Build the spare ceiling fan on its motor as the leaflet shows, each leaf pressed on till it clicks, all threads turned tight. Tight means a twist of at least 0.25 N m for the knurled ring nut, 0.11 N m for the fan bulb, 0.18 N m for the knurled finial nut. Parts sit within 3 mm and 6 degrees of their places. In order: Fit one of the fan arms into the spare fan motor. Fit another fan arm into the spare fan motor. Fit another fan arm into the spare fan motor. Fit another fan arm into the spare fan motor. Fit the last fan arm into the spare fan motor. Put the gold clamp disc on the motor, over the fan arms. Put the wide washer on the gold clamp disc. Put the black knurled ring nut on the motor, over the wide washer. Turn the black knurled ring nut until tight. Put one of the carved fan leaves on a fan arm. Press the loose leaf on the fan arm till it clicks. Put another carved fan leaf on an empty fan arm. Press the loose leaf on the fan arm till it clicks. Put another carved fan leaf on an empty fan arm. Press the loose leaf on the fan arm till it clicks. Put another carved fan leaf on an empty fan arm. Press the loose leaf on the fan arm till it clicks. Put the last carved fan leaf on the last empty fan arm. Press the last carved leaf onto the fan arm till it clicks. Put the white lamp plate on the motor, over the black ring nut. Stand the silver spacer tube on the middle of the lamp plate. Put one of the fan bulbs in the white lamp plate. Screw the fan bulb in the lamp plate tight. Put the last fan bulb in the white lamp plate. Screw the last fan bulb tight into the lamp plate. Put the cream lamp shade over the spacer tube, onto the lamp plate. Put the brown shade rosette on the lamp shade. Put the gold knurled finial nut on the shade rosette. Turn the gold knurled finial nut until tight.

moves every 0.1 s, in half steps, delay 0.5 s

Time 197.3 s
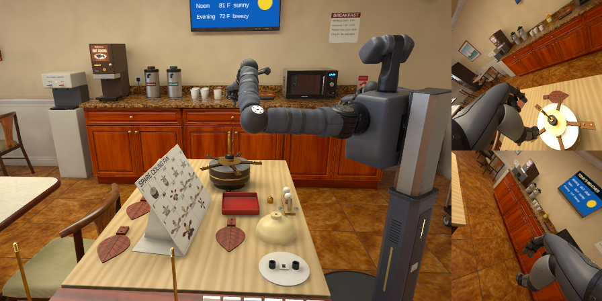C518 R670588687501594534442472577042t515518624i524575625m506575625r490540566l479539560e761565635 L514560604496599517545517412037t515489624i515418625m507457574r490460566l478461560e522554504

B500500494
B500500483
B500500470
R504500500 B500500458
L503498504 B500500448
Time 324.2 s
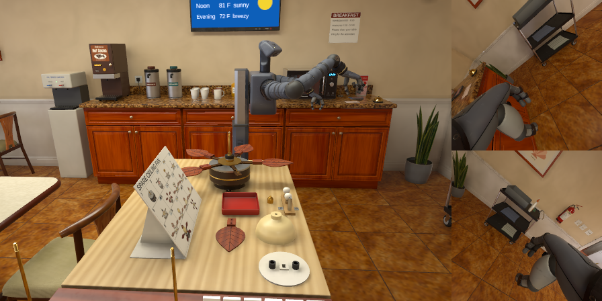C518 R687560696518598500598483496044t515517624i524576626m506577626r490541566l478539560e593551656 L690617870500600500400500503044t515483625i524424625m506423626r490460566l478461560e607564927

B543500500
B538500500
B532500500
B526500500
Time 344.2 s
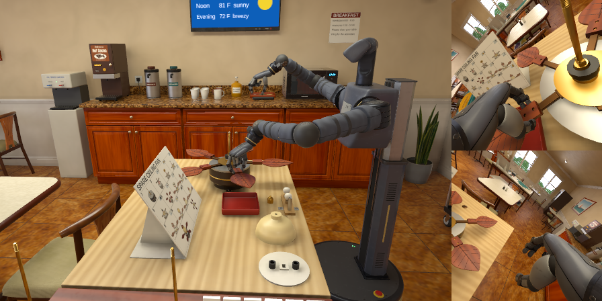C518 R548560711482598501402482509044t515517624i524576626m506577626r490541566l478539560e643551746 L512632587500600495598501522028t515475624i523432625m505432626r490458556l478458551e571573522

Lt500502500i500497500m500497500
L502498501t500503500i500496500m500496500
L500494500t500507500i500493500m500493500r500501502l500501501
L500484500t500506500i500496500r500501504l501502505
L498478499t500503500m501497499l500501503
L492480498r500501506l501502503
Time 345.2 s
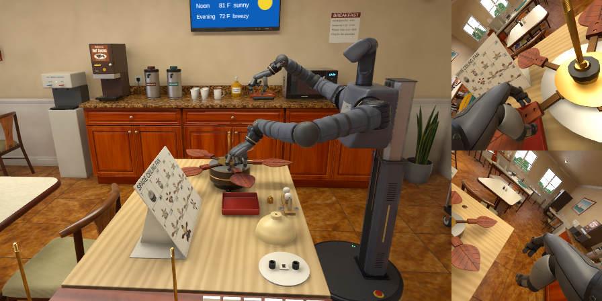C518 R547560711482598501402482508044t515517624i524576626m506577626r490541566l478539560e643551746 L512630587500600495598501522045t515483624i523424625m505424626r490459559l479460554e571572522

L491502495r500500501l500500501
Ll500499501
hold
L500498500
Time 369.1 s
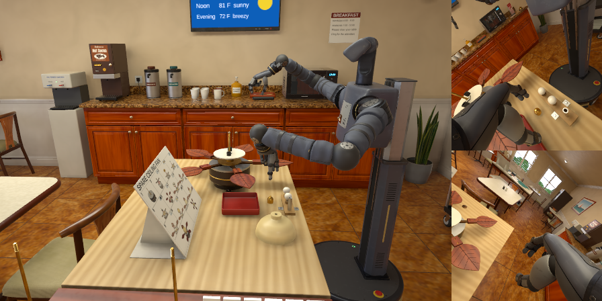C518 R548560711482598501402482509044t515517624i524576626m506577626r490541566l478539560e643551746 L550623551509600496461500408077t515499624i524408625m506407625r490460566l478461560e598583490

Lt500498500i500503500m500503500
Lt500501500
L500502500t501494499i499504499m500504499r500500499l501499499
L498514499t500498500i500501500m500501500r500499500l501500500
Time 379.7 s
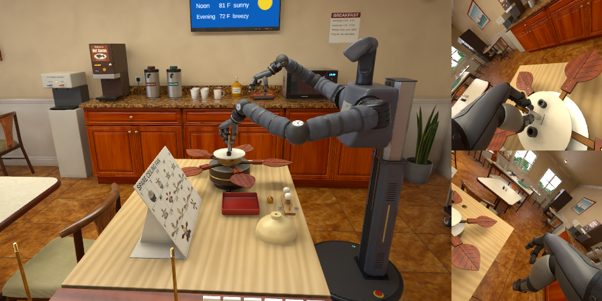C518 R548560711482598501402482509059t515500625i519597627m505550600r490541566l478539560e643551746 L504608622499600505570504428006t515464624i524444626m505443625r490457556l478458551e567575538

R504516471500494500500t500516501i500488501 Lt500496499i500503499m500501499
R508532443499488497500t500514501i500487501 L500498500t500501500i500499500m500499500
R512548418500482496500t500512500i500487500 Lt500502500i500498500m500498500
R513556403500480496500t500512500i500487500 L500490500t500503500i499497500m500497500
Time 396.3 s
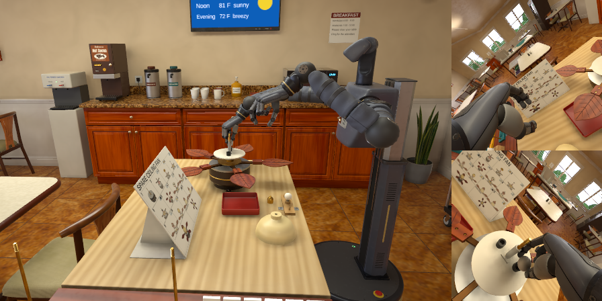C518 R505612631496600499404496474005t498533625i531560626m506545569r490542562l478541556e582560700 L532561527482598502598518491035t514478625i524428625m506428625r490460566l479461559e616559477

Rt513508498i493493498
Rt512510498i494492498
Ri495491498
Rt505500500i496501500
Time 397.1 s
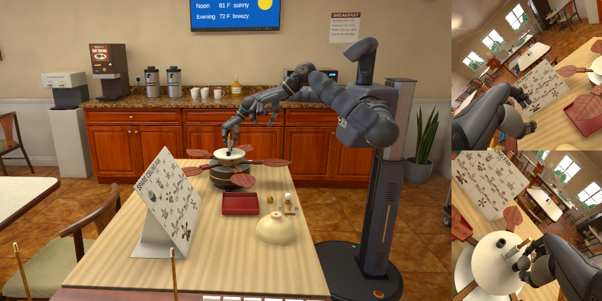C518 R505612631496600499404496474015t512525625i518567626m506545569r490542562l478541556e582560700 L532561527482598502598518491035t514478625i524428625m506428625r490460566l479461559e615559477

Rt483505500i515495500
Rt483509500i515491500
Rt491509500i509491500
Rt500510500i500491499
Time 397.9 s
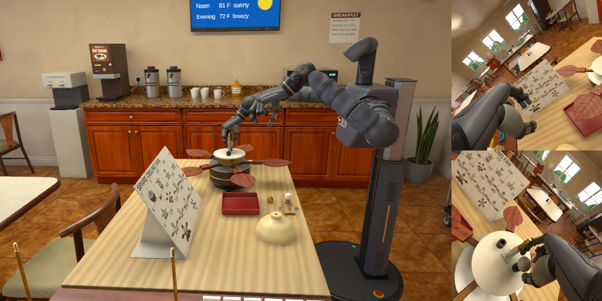C518 R505612631496600499404496474015t500526625i530567626m506545569r490542562l478541556e582560700 L532561527482598502598518491035t514478625i524428625m506428625r490460566l479461559e616559477

Rt511504500i494495498
Rt512505499i493495497
Rt513506498i492495497
Rt513508497i492494497
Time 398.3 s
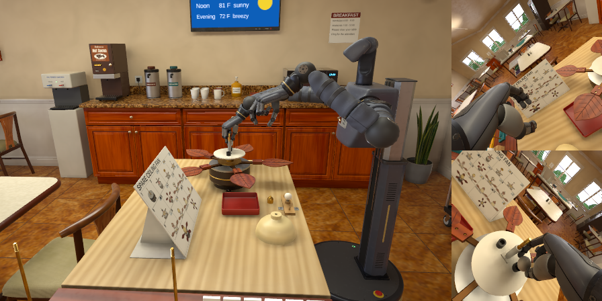C518 R505612631496600499404496474003t499534624i531560626m506545569r490542562l478541556e582560700 L532561527482598502598518491035t514478625i524428625m506428625r490460566l479461559e616559477

Rt513509498i493493498
Rt511510498i494492498
Rt509511497i497491498
Rt504499499i498502500
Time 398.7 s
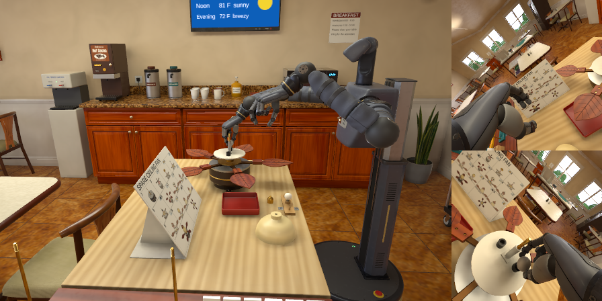C518 R505612631496600498404495474010t503529625i527563626m506545569r490542562l478541556e582560700 L532561527482598502598518491035t514478625i524428625m506428625r490460566l479461559e616559477

Rt502496500i499505500
Rt500497500i501505500
R501502498t494499500i507503500
Rt486503500i514498500
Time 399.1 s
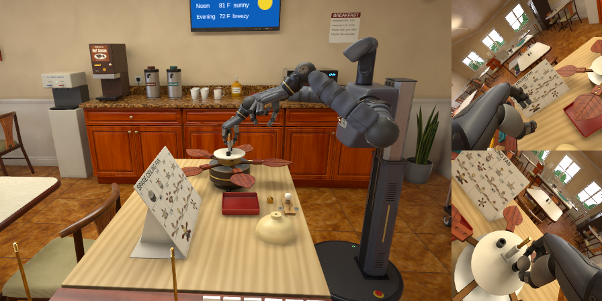C518 R505612631496600499404496474016t513525625i516567626m506545569r490542562l478541556e582560700 L532561527482598502598518491035t514478625i524428625m506428625r490460566l479461559e615559477

Rt482508500i516493500
Rt487509500i512491500
Rt496510499i503491499
Rt505510499i497490498
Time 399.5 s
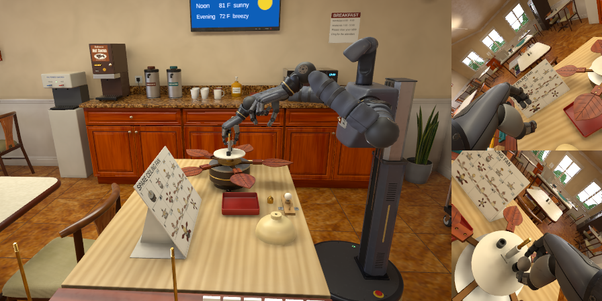C518 R505612631496600499404496474021t516522625i515571626m506545569r490542562l478541556e582560700 L532561527482598502598518491035t514478625i524428625m506428625r490460566l479461559e616559477

Rt508511500i493490498
Rt509506500
Rt510505500i495494498
Ri494494497
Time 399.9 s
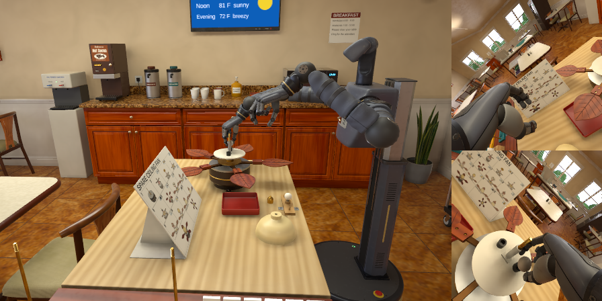C518 R505612631496600499404496474013t497527625i533565626m506545569r490542562l478541556e582560700 L532561527482598502598518491035t514478625i524428625m506428625r490460566l479461559e616559477

Rt511505499i493495497
Rt512506498i492495497
Rt513507498i492494498
Rt513508498i493493498
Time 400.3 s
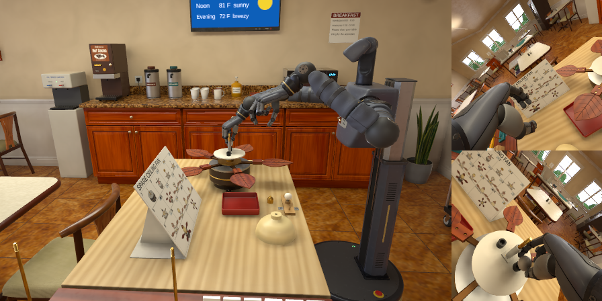C518 R505612631496600499404496474005t499533625i531560626m506545569r490542562l478541556e582560700 L532561527482598502598518491035t514478625i524428625m506428625r490460566l479461559e616559477

R500498500t512510498i494491498
hold
Rt504500499i497501500
Rt502497499i498504500
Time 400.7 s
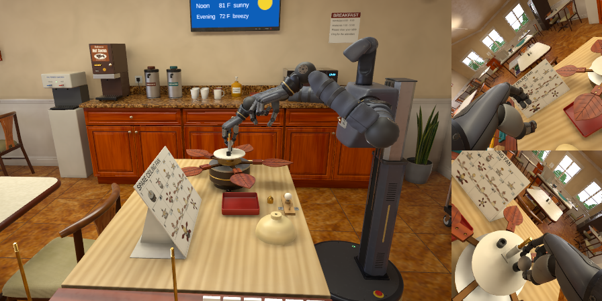C518 R505612631496600499404496474012t504528625i525564626m506545569r490542562l478541556e582560700 L532561527482598502598518491035t514478625i524428625m506428625r490460566l479461559e616559477

Rt502496500i499505500
R500500500t496498500i504503500
Rt488501500i511499500
Rt483506500i517494500
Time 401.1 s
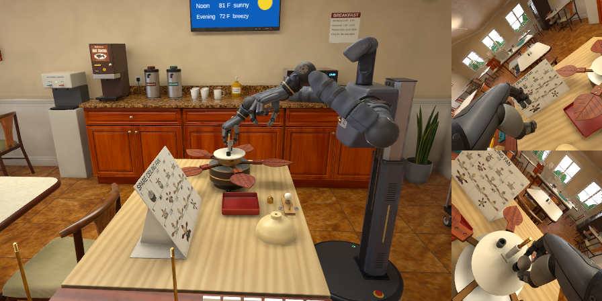C518 R505612631496600499404496474016t515525625i516567626m506545569r490542562l478541556e582560700 L532561527482598502598518491035t514478625i524428625m506428625r490460566l479461559e615559477

Rt484509500i515492500
Rt492509499i507492499
Rt502510500i499491499
Rt508511500i494490498
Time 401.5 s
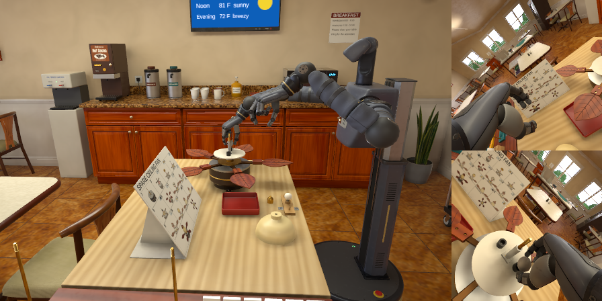C518 R505612631496600499404495474022t516521625i515572626m506545569r490542562l478541556e582560700 L532561527482598502598518491035t514478625i524428625m506428625r490460566l479461559e616559477

Rt510507500i494492498
Ri495494498
Rt509504500i495495498
Rt510504499i494495498
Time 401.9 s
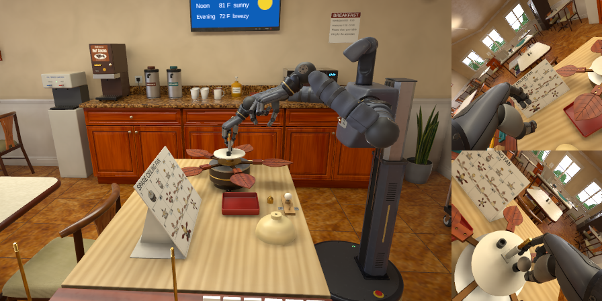C518 R505612631496600499404496474010t496529624i534564626m506545569r490542562l478541556e582560700 L532561527482598502598518491035t514478625i524428625m506428625r490460566l479461559e616559477

Rt511505499i493495498
Rt512506498i492495497
Rt513507498i492494497
Rt512509497i493493497
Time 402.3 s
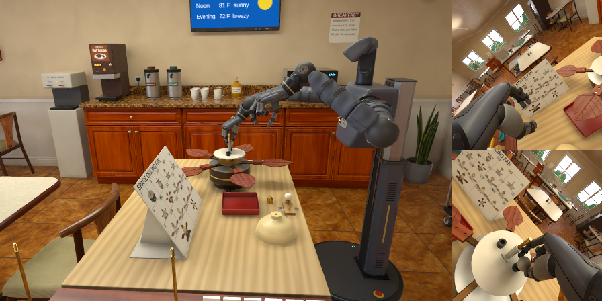C518 R505612631496600499404496474004t500533625i530560626m506545569r490542562l478541556e582560700 L532561527482598502598518491035t514478625i524428625m506428625r490460566l479461559e616559477

Rt511511497i495492498
Rt506501499i497501500
Rt503499500i498503500
Rt502497500i499505500
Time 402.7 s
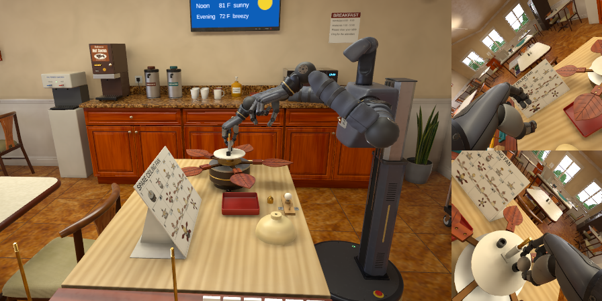C518 R505612631496600499404496474012t505527625i524564626m506545569r490542562l478541556e582560700 L532561527482598502598518491035t514478625i524428625m506428625r490460566l479461559e616559477

Rt499497500i501504500
Rt492499500i509501500
Rt484504500i515496500
Rt482509500i516492500
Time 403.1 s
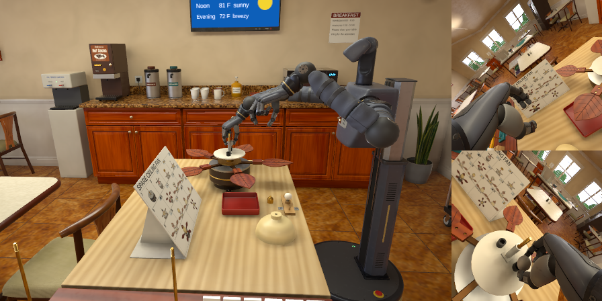C518 R505612631496600499404496474017t515525625i515567626m506545569r490542562l478541556e582560700 L532561527482598502598518491035t514478625i524428625m506428625r490460566l479461559e615559477

Rt489510500i510492500
Rt499510499i502491499
Rt506511499i495490498
Rt509510499i494490497
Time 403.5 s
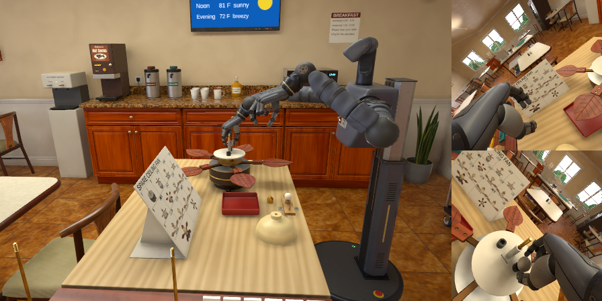C518 R505612631496600499404496474022t513521625i518572626m506545569r490542562l478541556e582560700 L532561527482598502598518491035t514478625i524428625m506428625r490460566l479461559e616559477

Rt509505500i495493498
Rt509504500i495494498
Rt510504500i493495498
Rt511505499i492495498
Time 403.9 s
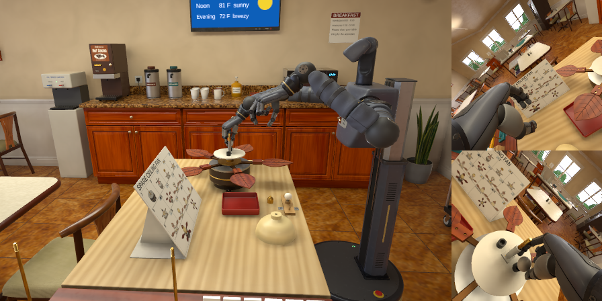C518 R505612631496600499404496474007t497531625i533562626m506545569r490542562l478541556e582560700 L532561527482598502598518491035t514478625i524428625m506428625r490460566l479461559e616559477

Rt512506498i492495497
Rt513507498i493494497
R500500500t513509498i493493498
Rt512510498i494492498
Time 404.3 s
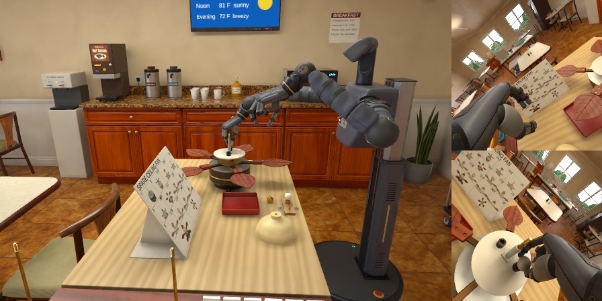C518 R505612631496600499404496474005t500532624i530560626m506545569r490542562l478541556e582560700 L532561527482598502598518491035t514478625i524428625m506428625r490460566l479461559e616559477

hold
Rt504500499i497502500
Rt503496499i499505500
Rt501496500
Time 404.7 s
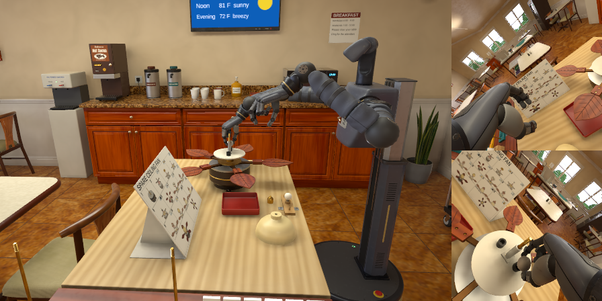C518 R505612631496600499404496474014t507527625i522565626m506545569r490542562l478541556e582560700 L532561527482598502598518491035t514478625i524428625m506428625r490460566l479461559e616559477

Rt495498500i505503500
Rt487502500i513498500
Rt482507500i517494500
Rt485509500i514492500
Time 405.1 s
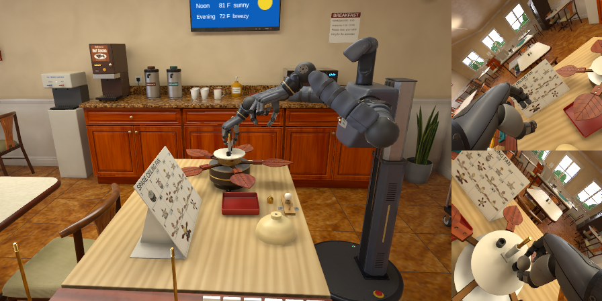C518 R505612631496600499404496474017t515525625i515567626m506545569r490542562l478541556e582560700 L532561527482598502598518491035t514478625i524428625m506428625r490460566l479461559e615559477

Rt494510499i505491499
Rt504511499i497490498
Rt508511500i493489498
Rt509506501i494493499
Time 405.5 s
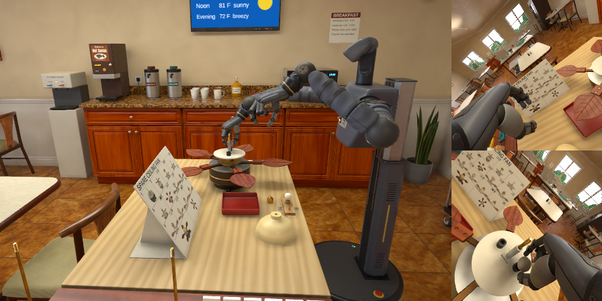C518 R505612631496600499404496474022t510522625i521571626m506545569r490542562l478541556e582561700 L532561527482598502598518491035t514478625i524428625m506428625r490460566l479461559e616559477

Rt509505500
Rt510505500i494494498
R500502500t511505499i494494497
Rt512506498i493495497
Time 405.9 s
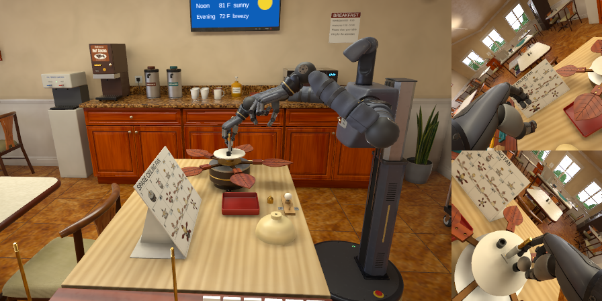C518 R504612631496600499404496474005t497533624i532560625m506545569r490542562l478541556e582561700 L532561527482598502598518491035t514478625i524428625m506428625r490460566l479461559e616559477

Rt513507498i492494497
Rt513508498i492494498
Rt512510498i493492498
Rt511511497
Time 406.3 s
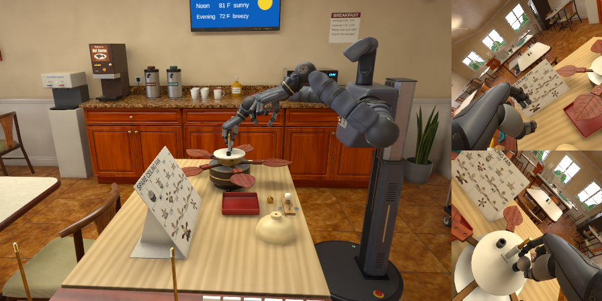C518 R505612631496600498404495474007t500531625i529561626m506545569r490542562l478541556e582560700 L532561527482598502598518491035t514478625i524428625m506428625r490460566l479461559e616559477

Rt506501499i497501500
Rt503498499i498504500
Rt502497500i499505500
Rt498498500i503504500
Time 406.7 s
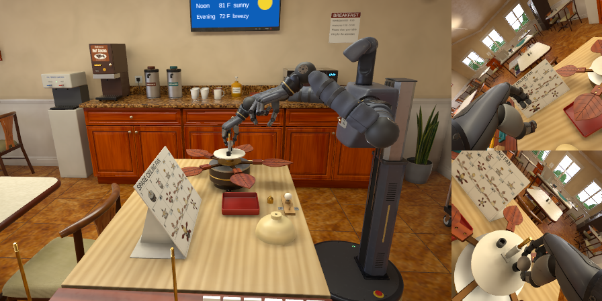C518 R504612631496600499404496474015t509526625i520566626m506545569r490542562l478541556e582561700 L532561527482598502598518491035t514478625i524428625m506428625r490460566l479461559e615559477

Rt490500500i510500500
Rt483505500i515495500
Rt483509500i515492500
Rt491509499i509492499
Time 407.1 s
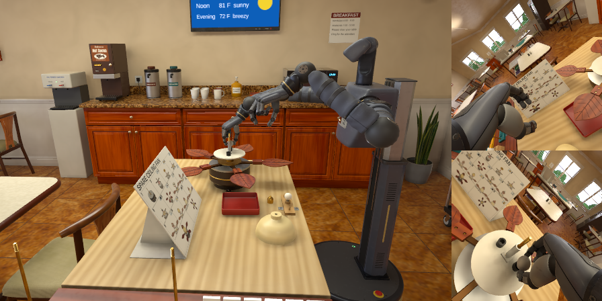C518 R505612631496600499404496474018t516523625i515568626m506545569r490542562l478541556e582561700 L532561527482598502598518491035t514478625i524428625m506428625r490460566l479461559e615559477

Rt501510500i501491499
Rt507510500i495490498
Rt508510500i493490498
Rt509506500i495494498
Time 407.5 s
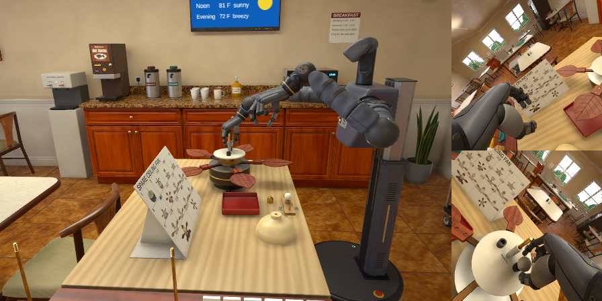C518 R505612631496600499404496474020t506523625i525570626m506545569r490542562l478541556e582561700 L532561527482598502598518491035t514478625i524428625m506428625r490460566l479461559e616559477

Rt509505500i495494498
Rt510504499i494495498
Rt511505498i493495497
Rt512506498i492495497
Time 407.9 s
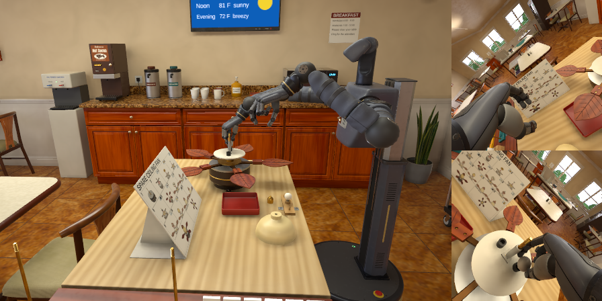C518 R504612631496600499404496474004t499533625i532560626m506545569r490542562l478541556e582561700 L532561527482598502598518491035t514478625i524428625m506428625r490460566l479461559e616559477

Rt512507498i492494498
Rt512509498i493493498
Rt511511497i494492498
hold
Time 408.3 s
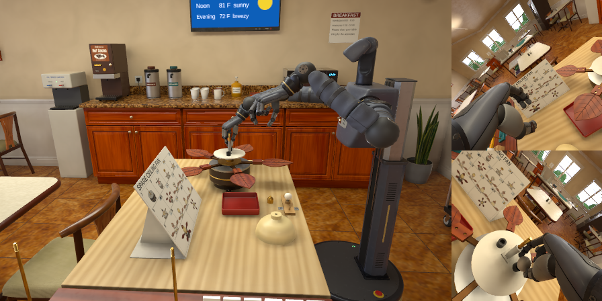C518 R505612631496600499404496474007t501531625i529562626m506545569r490542562l478541556e582561700 L532561527482598502598518491035t514478625i524428625m506428625r490460566l479461559e616559477

Rt504499499i498502500
Rt502496500i499505500
R501500498t500497500i501505500
Rt493499500i507503500
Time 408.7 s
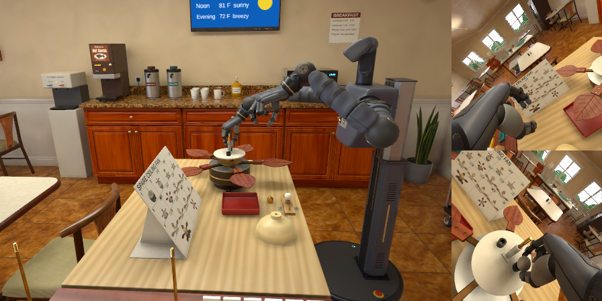C518 R505612631496600499404496474015t511525625i519566626m506545569r490542562l478541556e582561700 L532561527482598502598518491035t514478625i524428625m506428625r490460566l479461559e615559477

Rt485503500i514498500
Rt482507500i516493500
Rt487509500i511491500
Rt496510499i503491499
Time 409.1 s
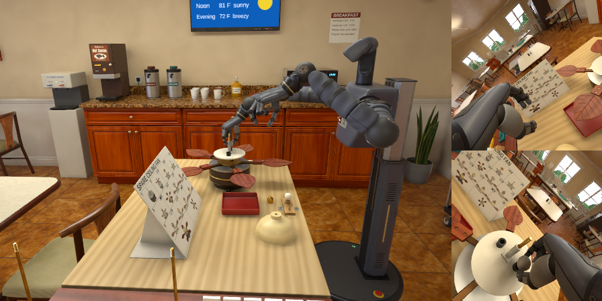C518 R504612631496600499404496474019t517523625i515569626m506545569r490542562l478541556e582561700 L532561527482598502598518491035t514478625i524428625m506428625r490460566l479461559e615559477

Rt505511499i497490498
Rt509511499i494490497
Rt509505500i495493498
R500500500i495494498
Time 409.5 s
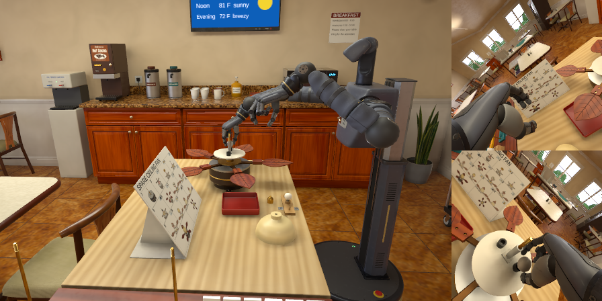C518 R505612631496600499404496474018t502524625i529569626m506545569r490542562l478541556e582561700 L532561527482598502598518491035t514478625i524428625m506428625r490460566l479461559e616559477

Rt510504500i494494498
Rt511505499i493495498
Rt512506499i492495498
Rt513507498i492494497
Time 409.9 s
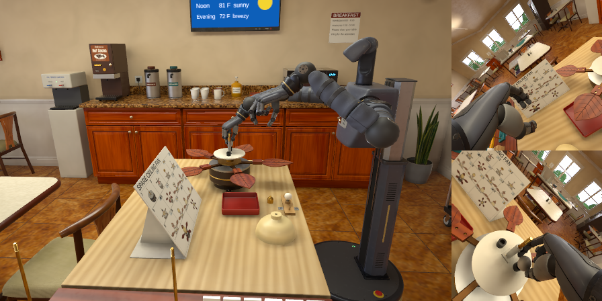C518 R505612631496600499404496474004t499534624i532560625m506545569r490542562l478541556e582561700 L532561527482598502598518491035t514478625i524428625m506428625r490460566l479461559e616559477

Rt513509497i493493497
Rt512510497i494492497
Rt510511497i496491498
Rt505500500i497501500
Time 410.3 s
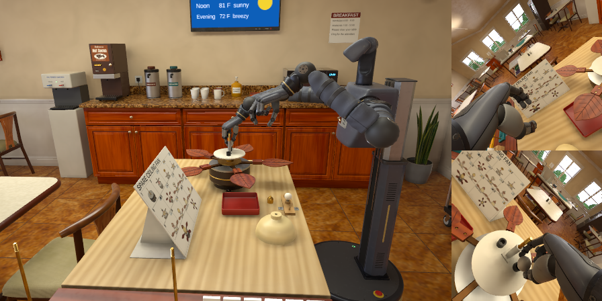C518 R505612631496600499404496474009t502529625i528562626m506545569r490542562l478541556e582561700 L532561527482598502598518491035t514478625i524428625m506428625r490460566l479461559e616559477

Rt502497500i498504500
Rt501496500i499505500
Rt497498500i504503500
R500502500t488501500i511500500
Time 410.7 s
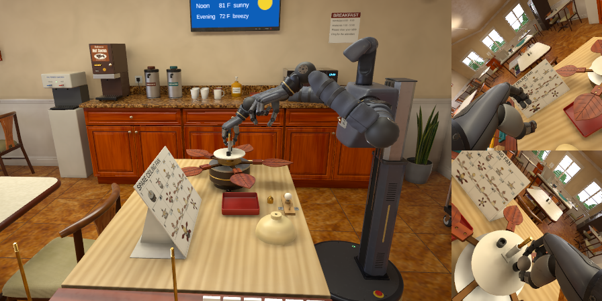C518 R505612631496600499404496474016t512525625i518566626m506545569r490542562l478541556e582561700 L532561527482598502598518491035t514478625i524428625m506428625r490460566l479461559e615559477

Rt483506500i517494500
Rt484509500i515492500
Rt493510500i507491500
Rt502510500i499491499
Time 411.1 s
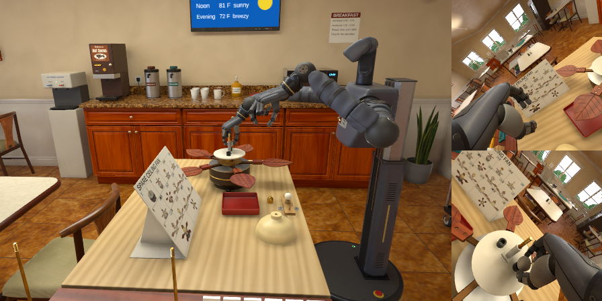C518 R505612631496600499404496474021t516522625i514570626m506545569r490542562l478541556e582561700 L532561527482598502598518491035t514478625i524428625m506428625r490460566l479461559e616559477

Rt508511500i494490498
Rt510507500i494492498
Ri494493498
Rt510505500i494494498
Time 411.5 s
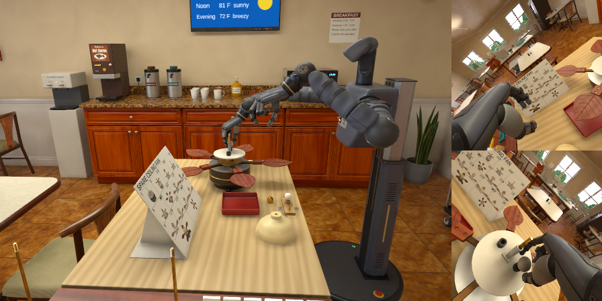C518 R505613631496600499404496474015t499526625i532566626m506545569r490542562l478541556e582561700 L532561527482598502598518491035t514478625i524428625m506428625r490460566l479461559e616559477

Rt510505499i493494498
Rt512506498i493495497
Rt512507498i492494497
Rt513508497i492493497
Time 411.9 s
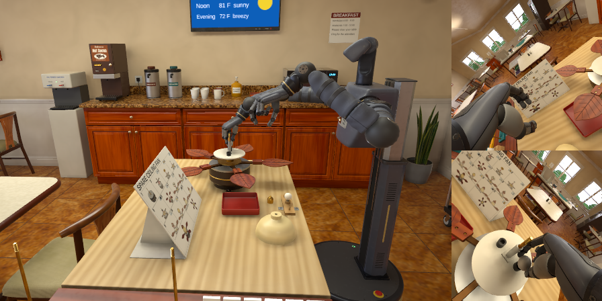C518 R505613631496600499404496474004t499533625i531560626m506545569r490542562l478541556e582561700 L532561527482598502598518491035t514478625i524428625m506428625r490460566l479461559e616559477

Rt512509497i493492497
Rt510511498i495491498
Rt505501500i496501500
Rt503499500i498503500
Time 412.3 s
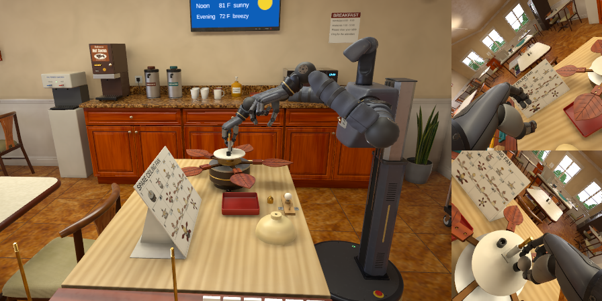C518 R505613631496600499404496474011t503528625i526563626m506545569r490542562l478541556e582561700 L532561527482598502598518491035t514478625i524428625m506428625r490460566l479461559e616559477

Rt502496500i499505500
Rt499497500i502504500
Rt491499500i508501500
Rt484504500i515496500
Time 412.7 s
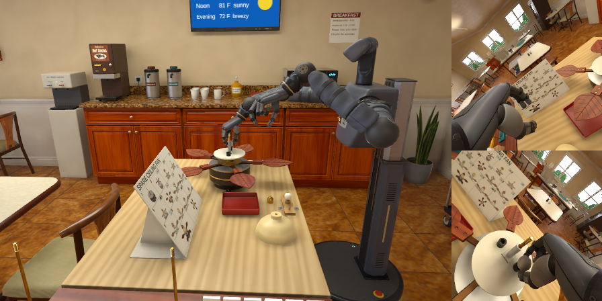C518 R504613631496600499404496474016t514525625i516567626m506545569r490542562l478541556e582561700 L532561527482598502598518491035t514478625i524428625m506428625r490460566l479461559e616559477

Rt482508500i516492500
Rt489510499i510491499
Rt499510499i502491499
Rt506511499i496490498
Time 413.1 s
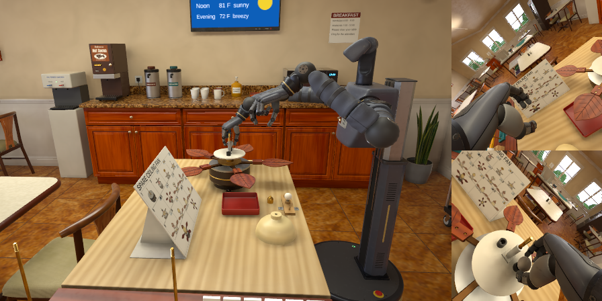C518 R505613631496600499404495474022t516522625i515572626m506545569r490542562l478541556e582561700 L532561527482598502598518491035t514478625i524428625m506428625r490460566l479461559e616559477

Rt509510500i494490498
Rt509505500i495494498
Rt509505500i494494498
Rt510505499i494495498
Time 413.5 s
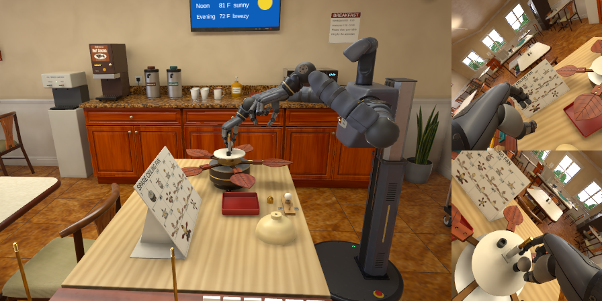C518 R505613631496600499404496474012t497528625i533564626m506545569r490542562l478541556e582561700 L532561527482598502598518491035t514478625i524428625m506428625r490460566l479461559e616559477

Rt511505499i493495498
Rt512506498i492495497
Rt513507498i492494497
Rt513509498i493493498
